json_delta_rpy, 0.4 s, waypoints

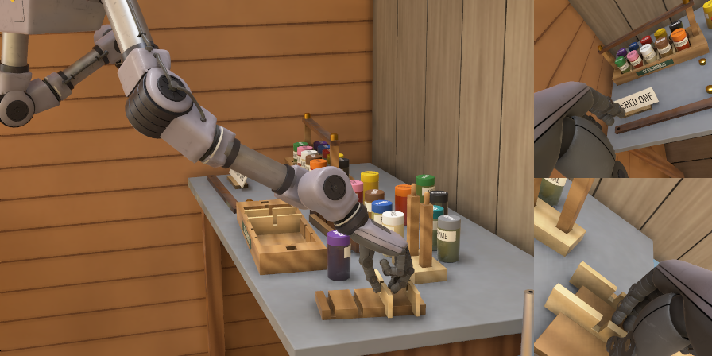R 342 -657 52, 4 -2 -100, 86 -50 4, 14, tips 15 32 124, 22 61 126, 5 61 125, -11 40 66, -27 38 60. L 385 300 266, 0 0 -100, -100 0 0, 96, tips 15 12 123, 26 -105 124, 5 -106 125, -16 -106 122, -40 -102 103. Base. Camera -602 -1616 588, 56 79 -24, 81 -59 -3

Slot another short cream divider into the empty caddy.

{"right": {"position": {"x": 0.8, "y": -0.9, "z": -14.7}, "rotation": {"roll": -0.5, "pitch": -0.1, "yaw": 0.0}, "grip": 0.01, "thumb": {"thumb_x": 0.0, "thumb_y": 4.5, "thumb_z": -0.4}, "index": {"index_x": -1.2, "index_y": -8.1, "index_z": 0.1}, "middle": {"middle_x": 0.0, "middle_y": -8.4, "middle_z": 0.1}, "ring": {"ring_x": -0.3, "ring_y": 0.0, "ring_z": -0.6}, "little": {"little_x": -0.3, "little_y": -0.1, "little_z": 0.1}}, "left": {"position": {"x": 0.1, "y": 0.1, "z": 0.1}, "thumb": {"thumb_x": 0.0, "thumb_y": -0.1, "thumb_z": 0.0}}}
